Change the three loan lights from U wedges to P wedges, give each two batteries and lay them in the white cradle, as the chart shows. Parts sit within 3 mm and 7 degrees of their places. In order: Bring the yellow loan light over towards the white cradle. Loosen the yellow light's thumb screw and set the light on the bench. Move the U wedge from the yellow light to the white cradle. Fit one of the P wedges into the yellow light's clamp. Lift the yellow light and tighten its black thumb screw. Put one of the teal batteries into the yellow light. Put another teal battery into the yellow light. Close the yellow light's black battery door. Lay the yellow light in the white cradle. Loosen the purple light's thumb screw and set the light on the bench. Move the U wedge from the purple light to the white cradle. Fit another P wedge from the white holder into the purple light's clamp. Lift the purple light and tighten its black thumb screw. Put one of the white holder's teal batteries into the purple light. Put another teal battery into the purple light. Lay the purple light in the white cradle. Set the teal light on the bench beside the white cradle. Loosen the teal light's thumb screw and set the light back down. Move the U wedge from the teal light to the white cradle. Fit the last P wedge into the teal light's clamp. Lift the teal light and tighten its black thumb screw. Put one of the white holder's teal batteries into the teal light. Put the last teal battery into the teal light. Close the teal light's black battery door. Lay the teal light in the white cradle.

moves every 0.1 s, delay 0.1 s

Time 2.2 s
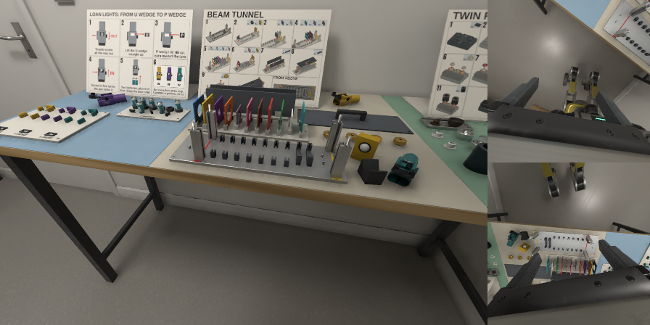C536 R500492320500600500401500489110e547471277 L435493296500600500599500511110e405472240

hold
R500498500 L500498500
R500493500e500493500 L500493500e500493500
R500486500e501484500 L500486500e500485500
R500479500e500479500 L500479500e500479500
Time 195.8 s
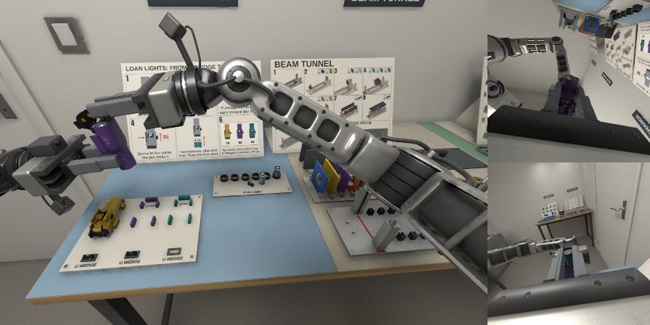C536 R444530326401513492491500600015e561552309 L448550324599489508492500600028e379561249

R500502500500500498500
R499505500500500497500
R500506500
R500505500
hold
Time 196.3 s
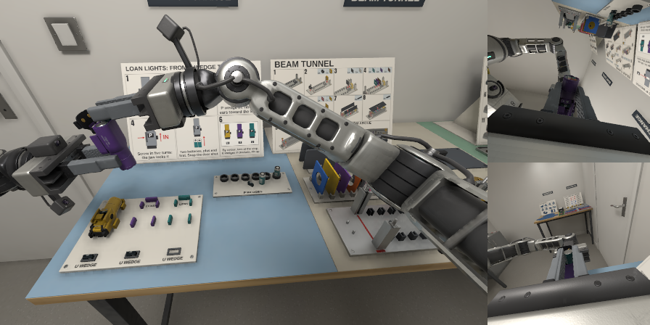C536 R444532326402516492491501600015e561551309 L448550324599489508492500600028e379561249

R500501500500500500510
R500500499500500500507
hold
R500500500
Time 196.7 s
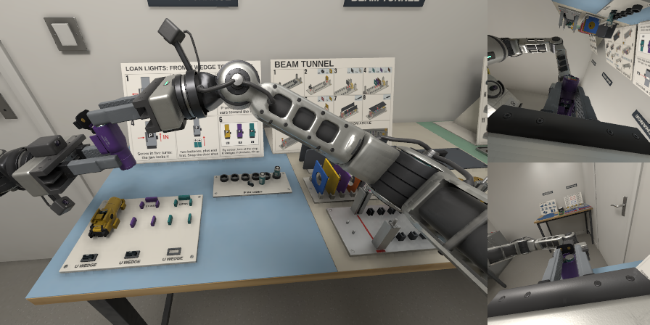C536 R444532326402516492492500600022e561552309 L448550324599489508492500600028e379561249

hold
hold
R500498500500499499500
R501490500501500492500
R502481500502500484478
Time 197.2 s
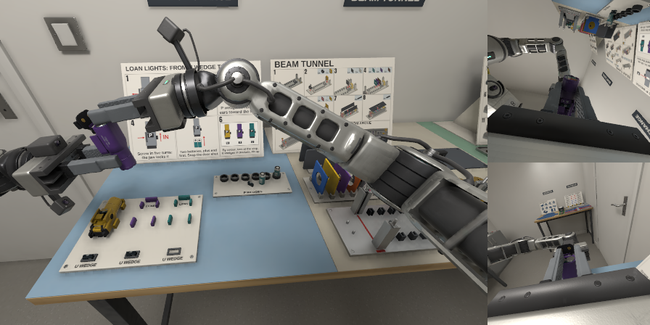C536 R444531326402520491491500600022e560548310 L448550324599489508492500600028e379561249

R498483498502500475500
R494491496502500468500
R492496495503500464500
R491499494504500465500
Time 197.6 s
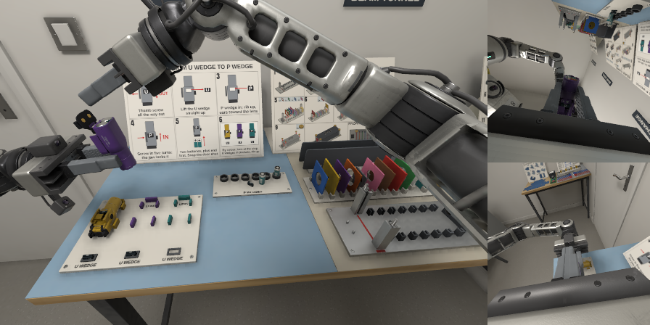C536 R442526325420560492491501600000e549522311 L448550324599489508492500600028e379561249

R484503494503500473500
R479508495502500483500
R485513498501500492500
R495513500
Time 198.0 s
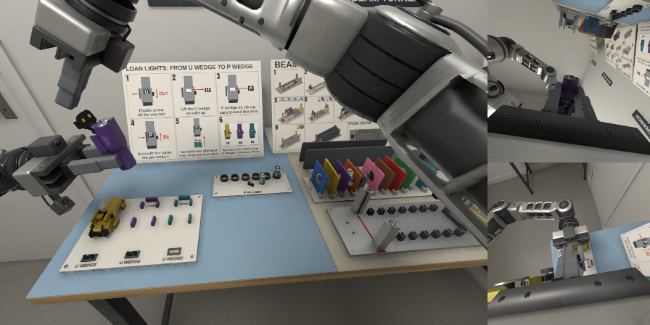C536 R435529322440580494491501600000e532511305 L448550324599489508492500600028e379561249

R504506502
R509498501
R511494501
R513495501
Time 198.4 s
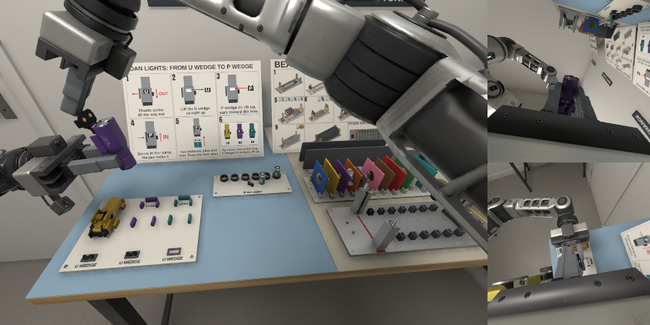C536 R437530323440580494491500600000e534512306 L448550324599489508492500600028e379561249

R514498501
R513501501
R511503501
R509504501
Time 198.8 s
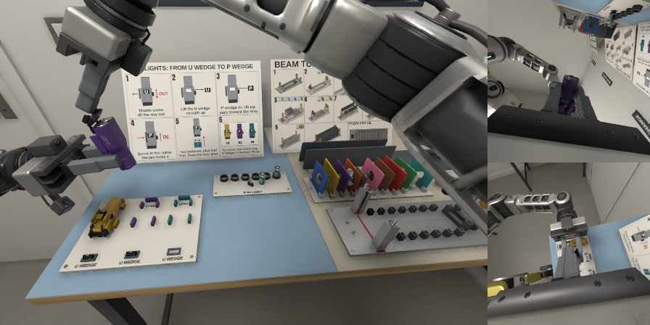C536 R443529323440580494491500600000e539512307 L448550324599489508492500600028e379561249

R507505501
R506506501
R504505500
R502504500
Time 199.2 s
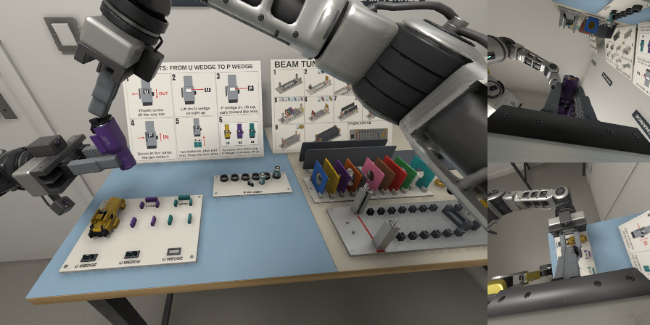C536 R446532324440580494491500600000e543514308 L448550324599489508492500600028e379561249

hold
R501500500
R503494500
R505488500
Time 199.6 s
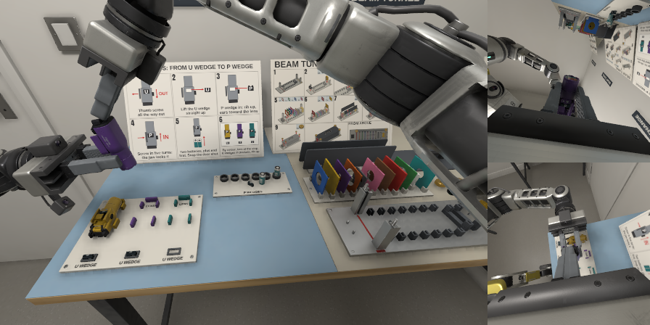C536 R446531324440580494491500600000e544514308 L448550324599490508492500600028e379561249

R505485501
R504487500
R502492500
R501497500
